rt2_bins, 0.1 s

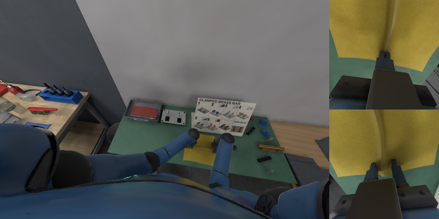R 402 -335 854, 0 -1 -100, 100 0 0, 35. L 403 -129 854, 0 0 -100, -100 0 0, 2. Base. Head 9 54. Camera 102 11 1731, 58 9 -81, 15 -99 0

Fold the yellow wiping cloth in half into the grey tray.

0 128 127 128 129 128 128 174 128 128 128 128 128 128 255 128 128 128 128 128
